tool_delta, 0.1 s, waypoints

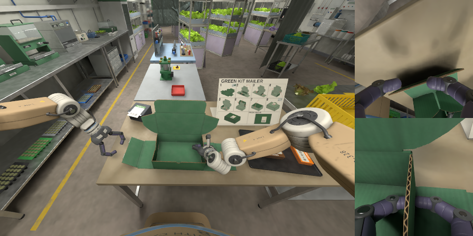R 134 588 379, -10 66 75, 99 9 5, 0, tips 0 -7 129, 0 8 130. L -298 540 329, 45 89 -8, 39 -12 91, 35, tips 0 26 130, 0 -26 131. Base. Head 0 44. Camera 595, 0 70 72, 100 0 0

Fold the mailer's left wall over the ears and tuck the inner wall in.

R495500503500503500500t500510493i500482488 L504492518502496488499t500501500i500501500 B501500500 E499500
